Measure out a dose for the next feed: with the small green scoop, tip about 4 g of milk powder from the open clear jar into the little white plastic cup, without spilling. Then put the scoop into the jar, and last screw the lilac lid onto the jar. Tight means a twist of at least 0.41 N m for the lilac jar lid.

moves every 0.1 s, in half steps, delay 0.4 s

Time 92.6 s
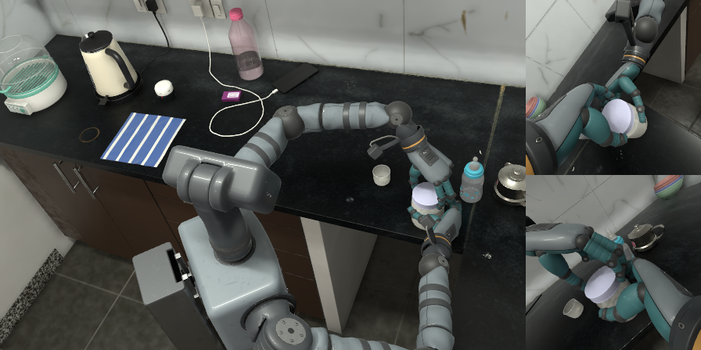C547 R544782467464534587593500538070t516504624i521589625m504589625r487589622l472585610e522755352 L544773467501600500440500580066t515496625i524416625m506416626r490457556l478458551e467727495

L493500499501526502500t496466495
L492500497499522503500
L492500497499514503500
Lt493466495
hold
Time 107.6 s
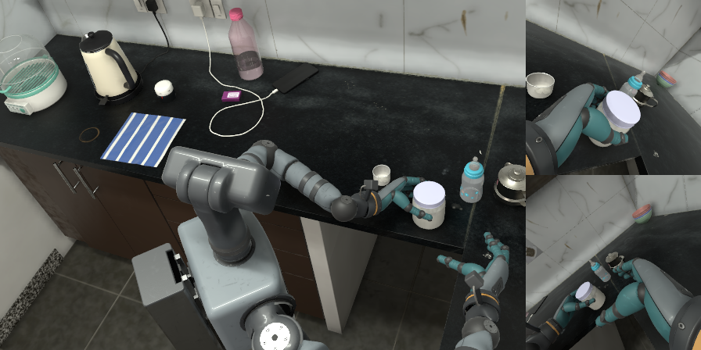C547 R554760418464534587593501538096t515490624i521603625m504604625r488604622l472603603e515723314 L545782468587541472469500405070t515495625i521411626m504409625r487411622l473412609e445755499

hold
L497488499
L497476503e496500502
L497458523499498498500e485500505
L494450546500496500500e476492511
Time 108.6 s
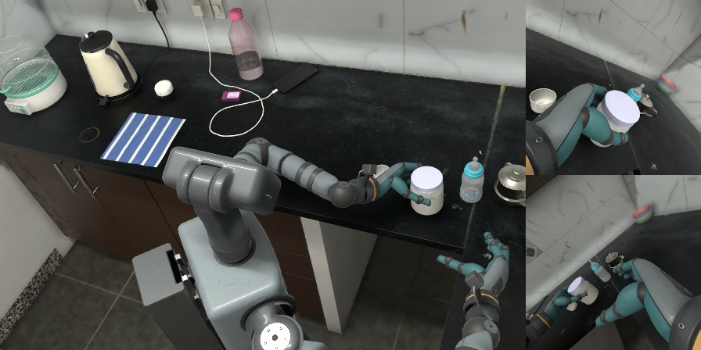C547 R554759418464534587593501538096t515490624i521603625m504604625r488604622l472603603e515723314 L545772477587541474472500404070t516495625i521411625m504410625r487411622l473414609e440753501

L532498571500492500500
L542498565500490500500e534496494
L550498559500490500500e550496489
L559498548502492499500e560500482
L563502542502492499500
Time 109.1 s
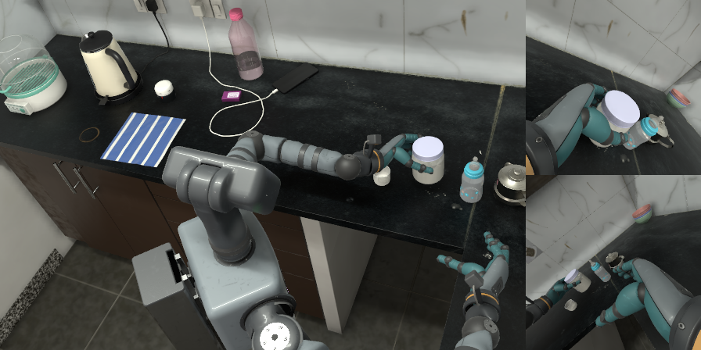C547 R554759418464534587593501538096t515490624i521603625m504604625r488604622l472603603e515723314 L551770499589541480478500402070t516495625i520411625m503410625r487411622l473415609e439749503

L566510536500492500500
L568518529500492500500
L554528518500494500500
L535534509500494500500
L517528503
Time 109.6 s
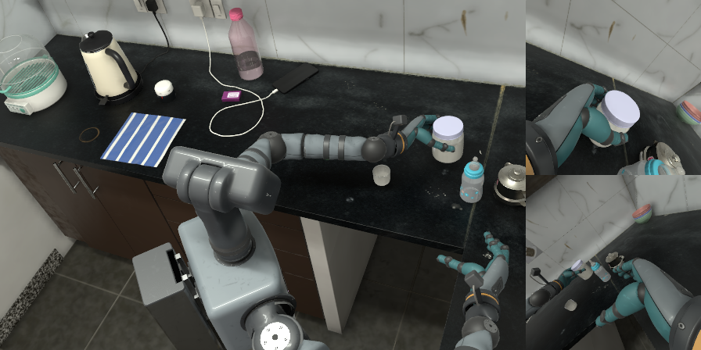C547 R554760418464534587593501538096t515490624i521603625m504604625r488604622l472603603e515723314 L568772514591540487486500401070t516495625i520411625m503410625r487411622l473415609e455750498

L504520498
L497510497
hold
hold
hold
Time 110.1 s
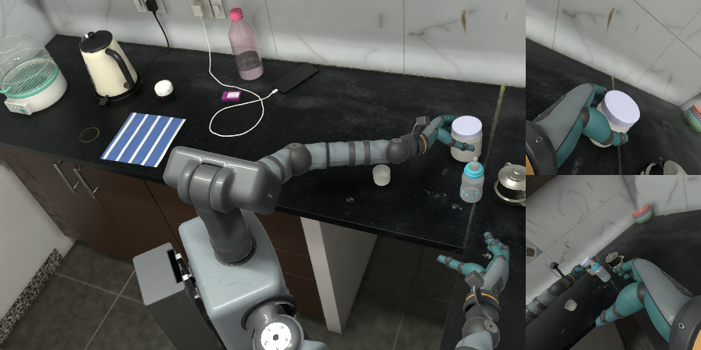C547 R555760418464534587593501538096t515490624i521603625m504604625r488604622l472603603e515723314 L578779517591540490490500401070t516495625i520411625m503410625r487411622l473415609e465753489

hold
hold
hold
hold
hold
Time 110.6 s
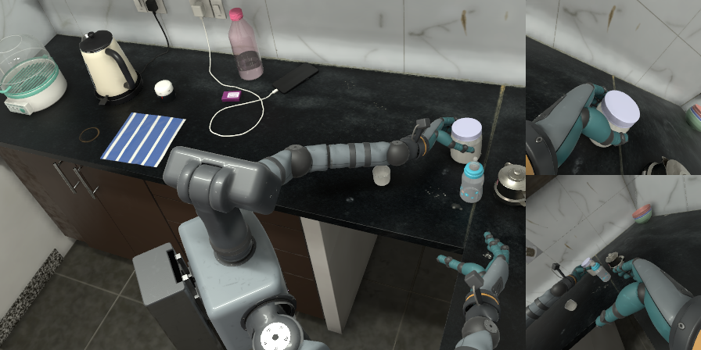C547 R554760418464534587593501538096t515490624i521603625m504604625r488604622l472603603e515723314 L578780517591541491490500401070t516495625i520411625m503410625r487411622l473415609e465753489

hold
hold
hold
L495498498
L495500498501500502500
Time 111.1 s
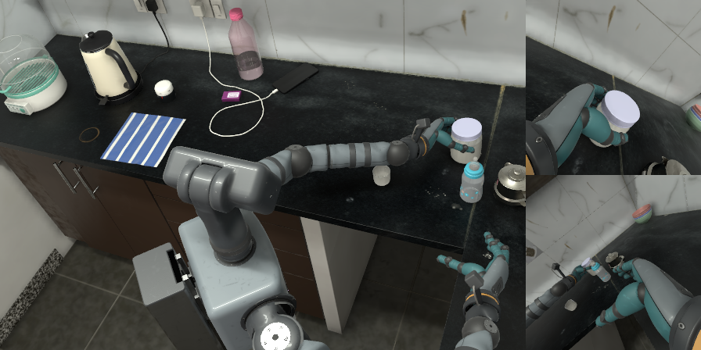C547 R554760418464534587593501538096t515490624i521603625m504604625r488604622l472603603e515723314 L578780517591541491490500401070t516495625i520411625m503410625r487411622l473415609e465753489

L495504498503500503500
L495506498
L495508498501500502500
L497504499501500502500
L496506500502500504500
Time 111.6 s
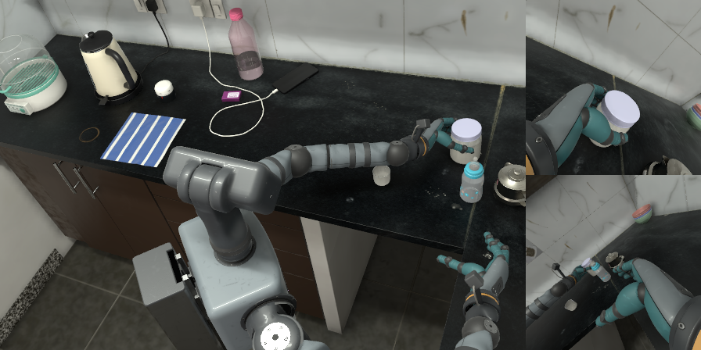C547 R554760418464534587593501538096t515490624i521603625m504604625r488604622l472603603e515723314 L577781517590542491490501401070t516495625i520411625m503410625r487411622l473415609e465753489

hold
hold
L496504500500500500500
L496498500
hold
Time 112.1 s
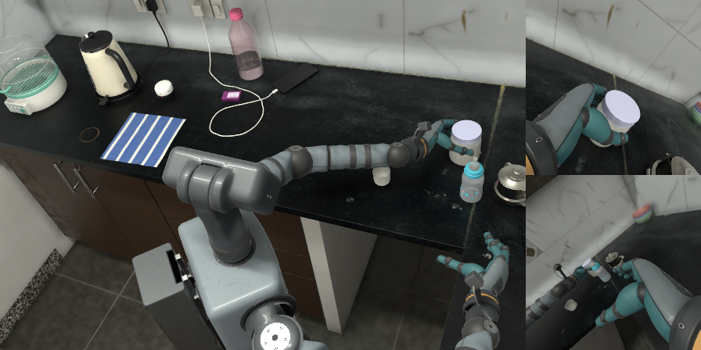C547 R554759418464534587593501538096t515490624i521603625m504604625r488604622l472603603e515723314 L577782516590543491489502401070t516496625i521411625m504410625r487411622l473415609e466753488

hold
hold
hold
hold
hold
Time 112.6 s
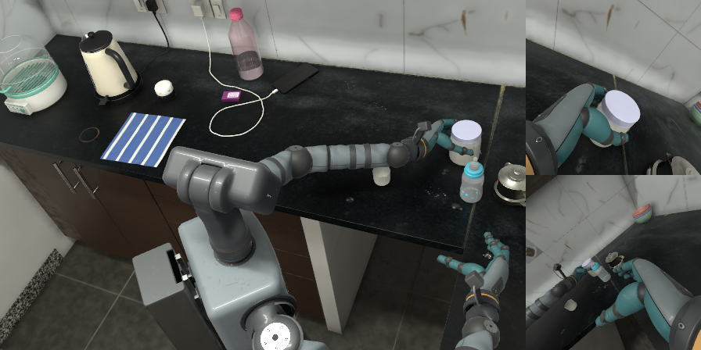C547 R554760418464534587593501538096t515490624i521603625m504604625r488604622l472603603e515723314 L577782517590543491489502401070t516496625i521411625m504410625r487412622l473415609e466753489

hold
Li500519499r501504500
Lt500475498i500515500m501509499r501502500l500498500
Lt499492502i500502502m500499501r501494501l499491498
Lt499509500i500490501m500489500r500487500l500487496
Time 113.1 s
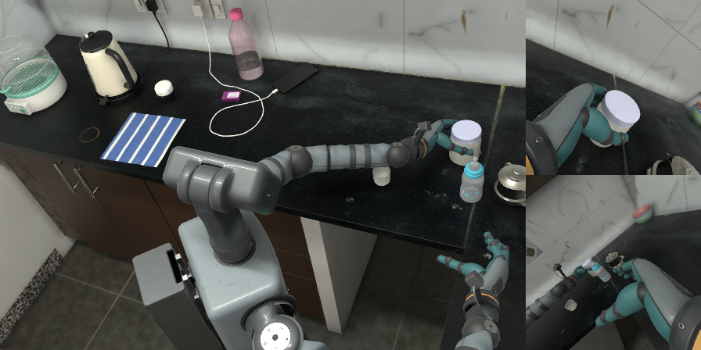C547 R554760418464534587593501538096t515490624i521603625m504604625r488604622l472603603e515723314 L577782517590543491489502401070t516496625i521411625m504410625r487412622l473415609e466753489

Lt499513499i500486500m500487500l500485495
Lt499516497i500487498m500487499r500490499
Lt500509498m500494500
Lt500503499i500498499m500499500
hold
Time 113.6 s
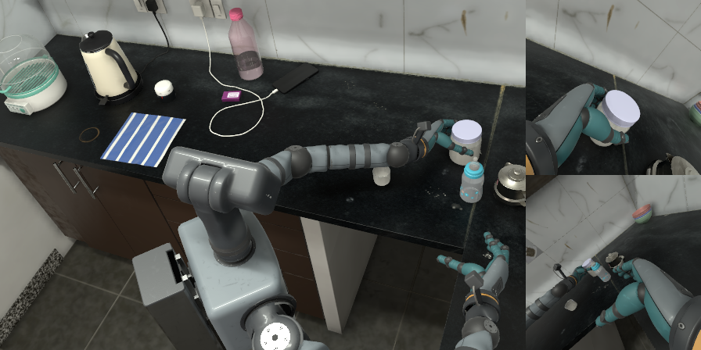C547 R554759418464534587593501538096t515490624i521603625m504604625r488604622l472603603e515723314 L577782517590543492489502401086t515502626i521402627m504401626r488401622l472403606e465753489

L487494499
L472488501
L453480503
L439468505
L434458505
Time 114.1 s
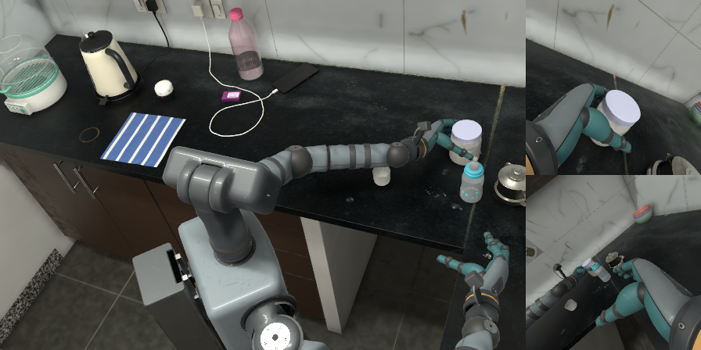C547 R555760418464534587593501538096t515490624i521603625m504604625r488604622l472603603e515723314 L576782517590544491489502401096t515510624i521396625m504396625r488396621l472398603e464753489

L438452503
L444446503e450470531
L449440503e456462528
L453444503
L460450503
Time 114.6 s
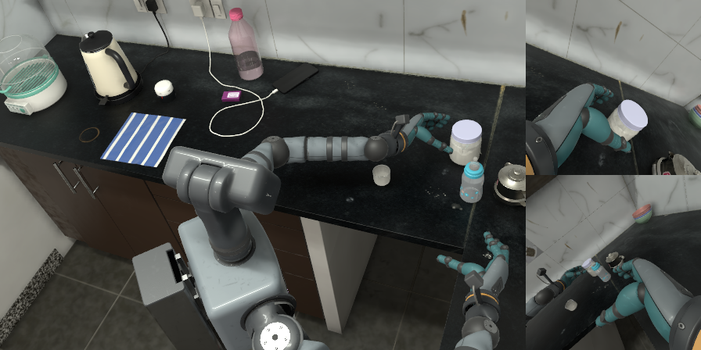C547 R554759418464534587593501538096t515490624i521603625m504604625r488604622l472603603e515723314 L561772518590543492490502401096t515510623i521396625m504396625r488396621l472398603e449751500

L469460503
L477470502
L485482500
hold
hold
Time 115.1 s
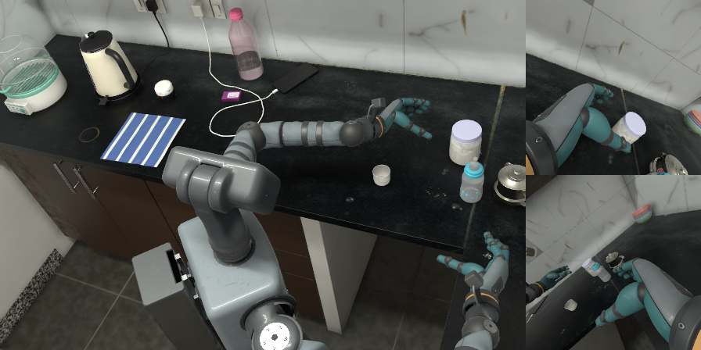C547 R554759418464534587593501538096t515490624i521603625m504604625r488604622l472603603e515723314 L550758519590543492490502401096t515510623i521396625m504396625r488396621l472398603e437742506

hold
L498498496
hold
hold
hold
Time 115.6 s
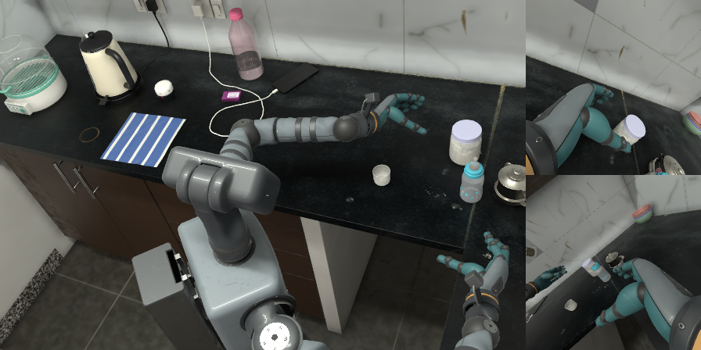C547 R554760418464534587593501538096t515490624i521603625m504604625r488604622l472603603e515723314 L548756519590543491489502401096t515510623i521396625m504396625r488396621l472398603e436741506

hold
hold
hold
hold
hold
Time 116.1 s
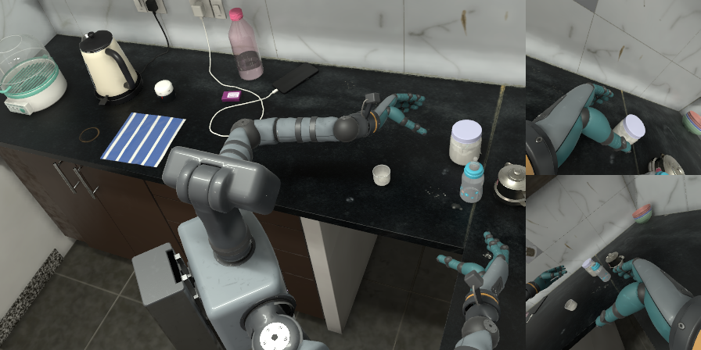C547 R554760418464534587593501538096t515490624i521603625m504604625r488604622l472603603e515723314 L548756519590543491489502401096t515510623i521396625m504396625r488396621l472398603e436741506

hold
hold
hold
hold
hold
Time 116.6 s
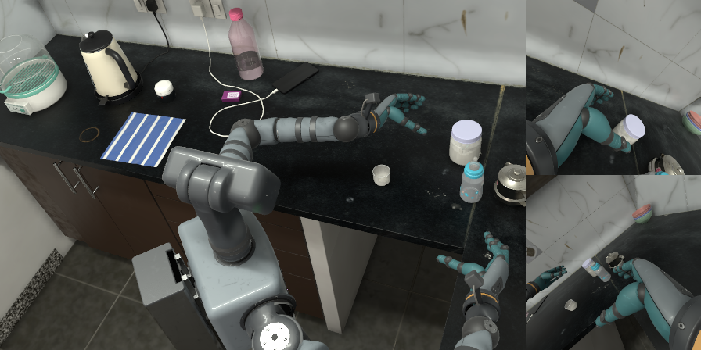C547 R554760418464534587593501538096t515490624i521603625m504604625r488604622l472603603e515723314 L548756519590543491489502401096t515510623i521396625m504396625r488396621l472398603e436741506

done
